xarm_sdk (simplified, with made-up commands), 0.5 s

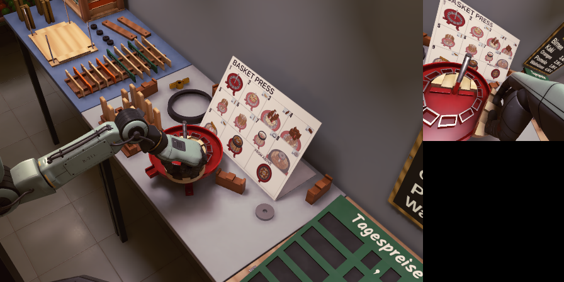R 503 95 110, 3 6 -100, 99 -13 2, 7, tips 22 37 129, 24 72 131, 8 54 76, -13 52 68. Base. Camera 371 -739 1103, 17 68 -72, 97 -23 0
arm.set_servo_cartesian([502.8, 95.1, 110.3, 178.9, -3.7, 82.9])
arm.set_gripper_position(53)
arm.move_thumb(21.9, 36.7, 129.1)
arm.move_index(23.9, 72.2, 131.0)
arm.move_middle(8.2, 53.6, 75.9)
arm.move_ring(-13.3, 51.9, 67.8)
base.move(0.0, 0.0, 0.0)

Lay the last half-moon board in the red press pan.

arm.set_servo_cartesian([498.3, 140.9, 110.9, 178.7, -3.7, 53.9])
arm.set_gripper_position(0)
arm.move_thumb(22.6, 43.8, 126.3)
arm.move_index(25.0, 65.7, 128.4)
arm.move_middle(8.2, 53.4, 76.6)
arm.move_ring(-13.3, 52.0, 67.9)
base.move(0.1, 0.0, 0.0)
